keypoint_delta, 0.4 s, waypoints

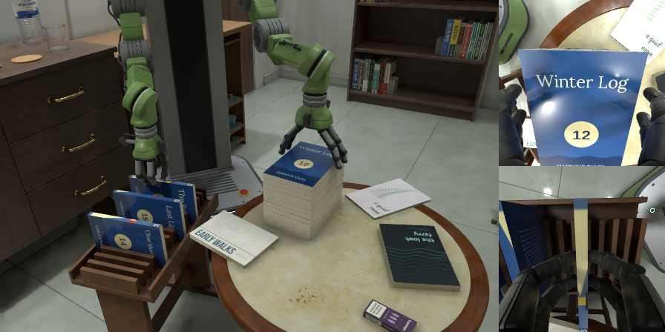R -302 616 1031, 0 100 0, 30 0 95, 7, tips 18 -11 146, 18 12 146, -18 12 146, -18 -11 146. L 151 522 979, 0 100 -1, 84 0 -55, 126, tips 19 84 141, 18 -83 142, -18 -83 142, -18 84 142. Base. Camera 1150, -2 49 87, 100 4 0

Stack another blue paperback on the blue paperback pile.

R500494501503499506499499491t500523487i500466480m500467480r500533480 L499489500502500502500500500t500499500i500500500m500499499r500499499 B500500500
